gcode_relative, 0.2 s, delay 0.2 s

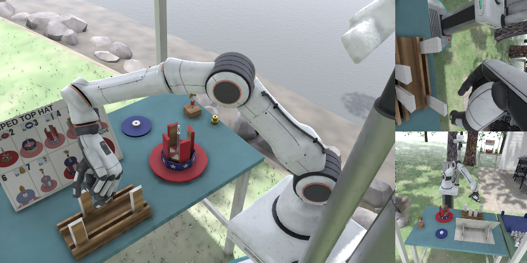R 480 457 1014, -3 61 -79, -86 -42 -29, 24, tips 21 35 176, 23 98 178, 8 62 106, -14 57 94, -30 56 85. Base. Camera -168 661 1857, 53 -51 -68, -66 -75 4

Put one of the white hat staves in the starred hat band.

G91 G1 X-0.7 Y17.4 Z-10.1 A-1.0 B6.5 C-9.9 S23.8
